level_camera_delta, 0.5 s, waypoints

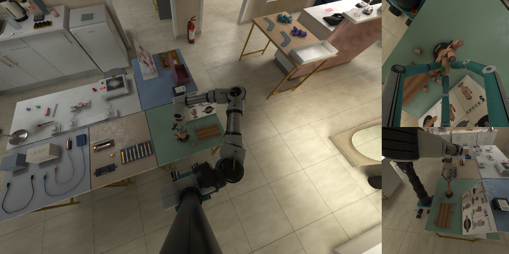R -88 1002 409, -2 100 -3, -51 2 86, 23, tips 0 -17 199, 15 9 200, -16 9 199. Base. Camera 1234, 0 92 40, 100 0 0

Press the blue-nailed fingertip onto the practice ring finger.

R501487500500500500513t500493500i506503500m495503500 B500500500
